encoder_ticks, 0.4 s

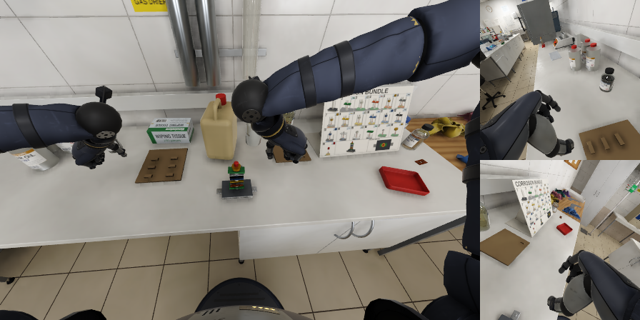R joints 128 18 -118 112 -75 100 -8, 452 -133 235, 17 1 -98, 4 -100 0, 32, tips 15 14 124, 15 79 125, 7 43 74, -10 40 66, -21 39 59. L joints 129 59 -133 119 -112 99 -19, 497 400 202, 39 7 -92, 17 -98 0, 39, tips 15 -9 124, 15 -84 125, 7 -44 74, -10 -40 66, -21 -39 60. Torso joints 681. Base. Camera 130 -2 562, 68 -2 -73, -3 -100 0
3509,2250,707,3327,1192,3190,1954,32,15,14,124,15,79,125,7,43,74,-10,40,66,-21,39,59,3520,2715,529,3398,777,3171,1829,39,15,-9,124,15,-84,125,7,-44,74,-10,-40,66,-21,-39,60,681,0,0,2048

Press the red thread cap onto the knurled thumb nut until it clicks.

done
